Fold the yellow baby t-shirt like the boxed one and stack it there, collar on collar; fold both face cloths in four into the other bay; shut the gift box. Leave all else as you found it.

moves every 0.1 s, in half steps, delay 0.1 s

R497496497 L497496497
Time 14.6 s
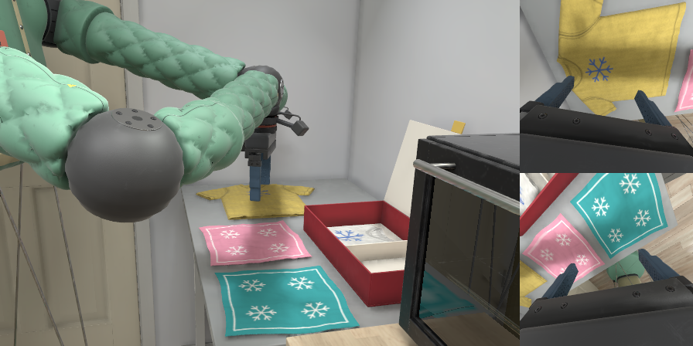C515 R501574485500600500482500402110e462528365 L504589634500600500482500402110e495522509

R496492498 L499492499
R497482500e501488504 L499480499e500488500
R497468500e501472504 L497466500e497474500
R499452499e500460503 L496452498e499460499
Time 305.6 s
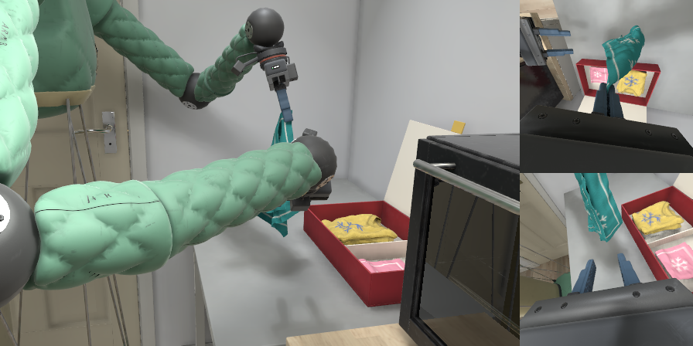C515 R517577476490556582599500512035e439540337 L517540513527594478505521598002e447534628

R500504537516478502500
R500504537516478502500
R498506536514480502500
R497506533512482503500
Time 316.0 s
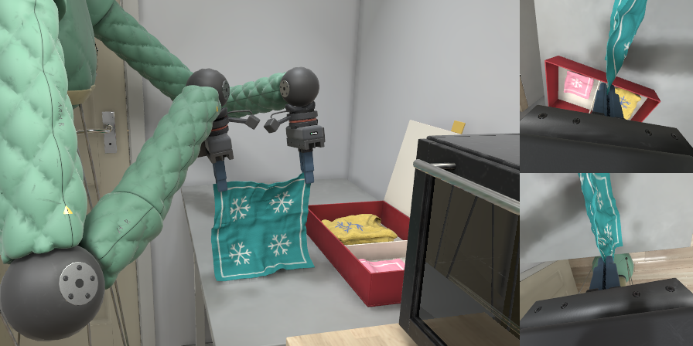C515 R480576493513598512530507405002e437573379 L529576508513599490471514595002e450541617

R487516531493500495500 L489516532496500498500
R488518530495500496500 L489518530
R487522531497500497500 L487522531
R486526533497500497500 L487526531
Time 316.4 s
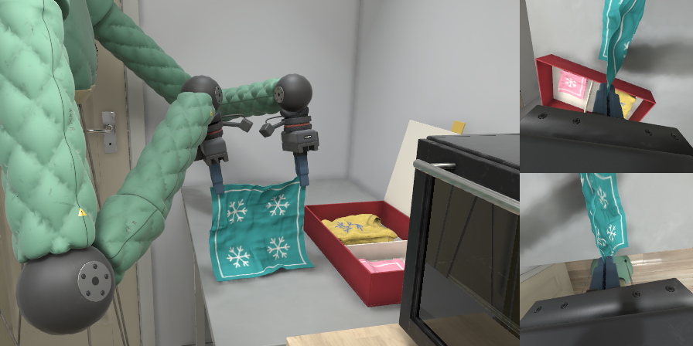C515 R478580500517598508530502405002e437575385 L527580515514598488471516594002e444542622

R488530534497500497500 L488530534497500501500
R487532536497500497500 L487532536
R487534536 L486532538498500499500
R485534535497500497500 L487532536
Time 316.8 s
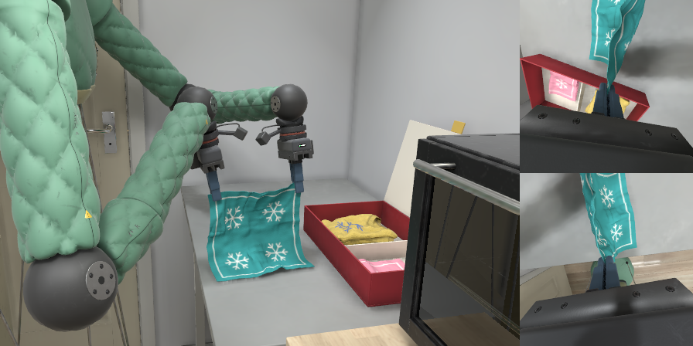C515 R475588508519598505530500405002e436578391 L524588523513598486471517594002e437543628

R486534533 L488534534
R489532532499500497500 L488532530e473510513
R491530527499500497500 L489530526
R491526522e507504520 L491528522
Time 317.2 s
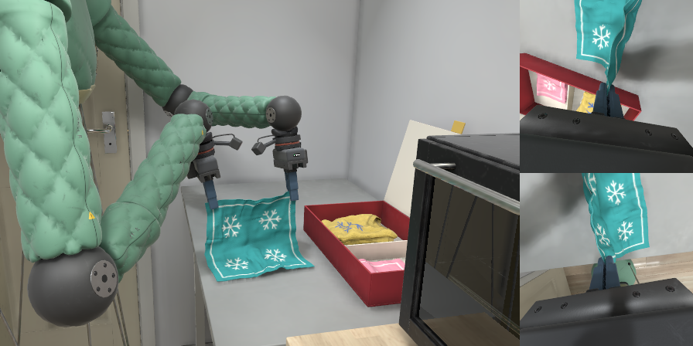C515 R473595514520598504530498405002e434580396 L522595529514598486471517594002e431544632

R492522518498500499500 L494524519
R495518513 L495518513
R495512507 L496512509
R498508499 L497508501
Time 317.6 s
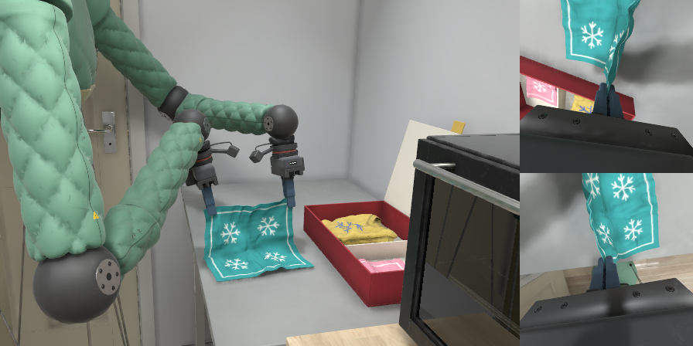C515 R472600518521598503530496405002e434581398 L521600533514598486471517594002e428544633

R500506494503500499500 L500504496504500500500
R500502489506500500500 L500500489508500501500
R502502486507500503500 L502500484512500503500
R503502482509500504500 L504500480515500506500
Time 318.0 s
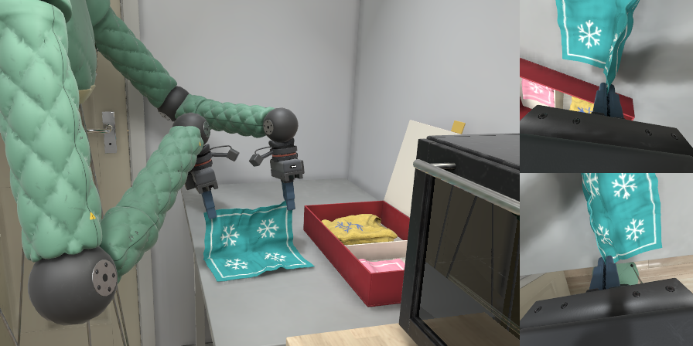C515 R472601517521598506530499405002e433580395 L522601533513599490471514595002e431545631

R505500478512500503500 L505500478517500505500
R506500476514500504500 L505500478519498506500
R506500476514500504500 L504500476519500506500
R506502476514500504500 L506498476519500506500
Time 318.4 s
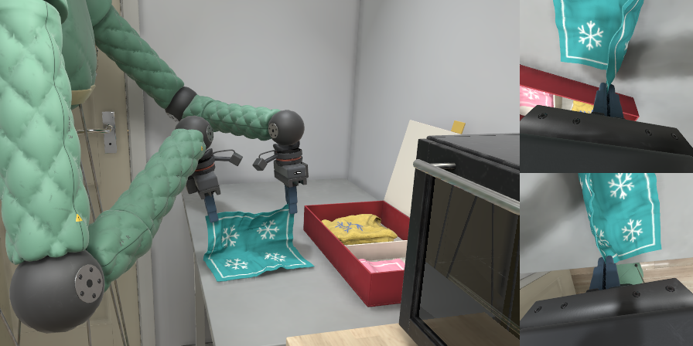C515 R474602513517597514530508405002e430578386 L523602528509600503470500596002e440544623

R505500478514500504500 L505502478519500506500
R505502478514500504500 L505502478519500506500
R504502480514500504500 L504502480517500505500
R504506480511500505500 L504506480516500504500
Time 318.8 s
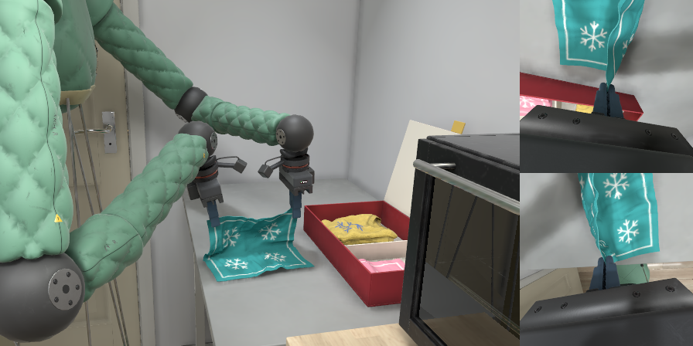C515 R476603507514596525530520407002e427574377 L525603523504598518471484594002e448544615

R504510480511500505500 L504510480516500504500
R507516479513500505500 L504514480516500504500
R505522478513500505500 L505518478516500504500
R505522478513500505500 L506522476516500504500
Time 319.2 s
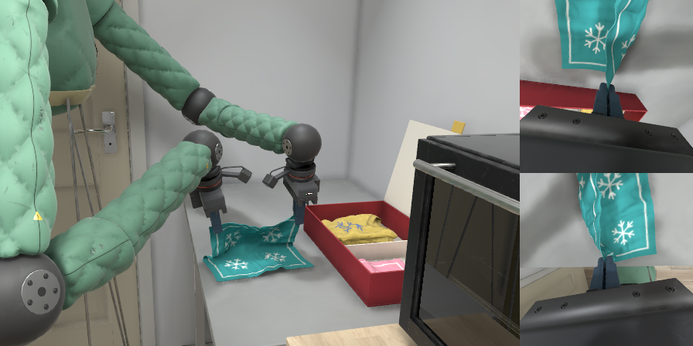C515 R477606503511594533529528409002e424570368 L526606518501596527472474592002e455544606

R503524477513500505500 L505524478516500504500
R504524480510500506500 L503522482514500504500
R503522482508498506500 L503520482512500503500
R503514488507498503500 L503514488508500501500
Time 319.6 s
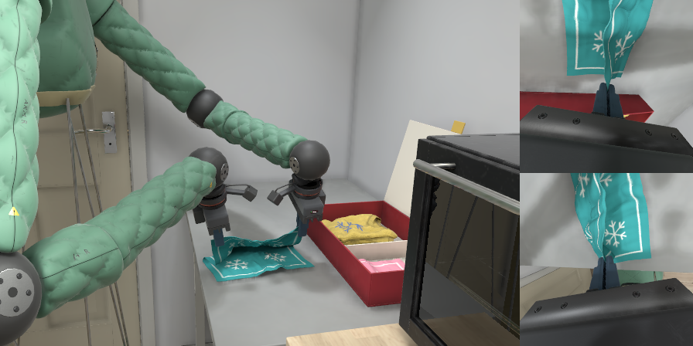C515 R478611498507591540528537411002e423566361 L528611514498593538473463589002e459544596

R502512490506500502500 L499510491506500500500
L499504497
R497498501502500501500
hold
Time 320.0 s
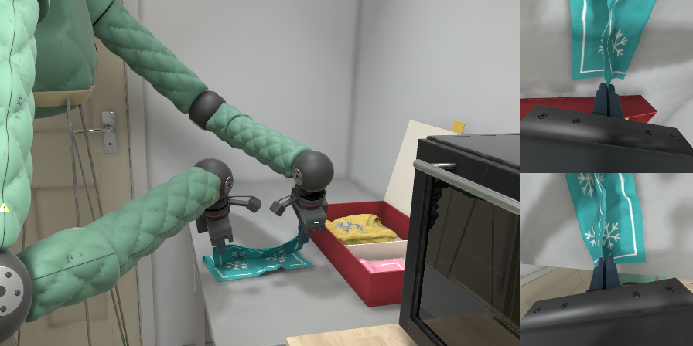C515 R479614496505590543528540413002e422564359 L528614512497591541473459587002e461545593

R497498501
L498498499
R499502497 L497500497502500501500
R499504493501498503500 L499504493
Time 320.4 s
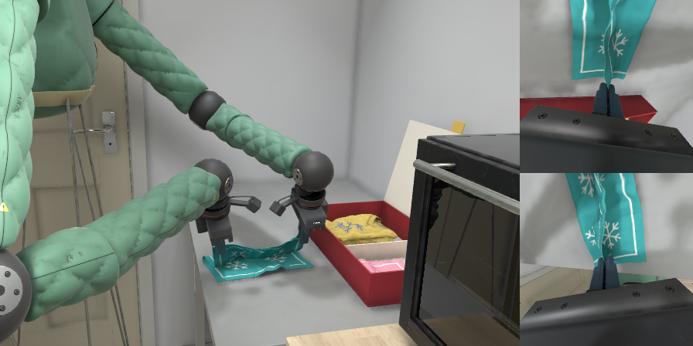C515 R479614496505590544528541413002e422564359 L528614512497591541473460587002e461545593

R500508489 L499508491501498503500
R501510487503498503500 L499512491503496503500
R500512485503498503500 L500512489
R501514483503496503500 L499512487504498502500
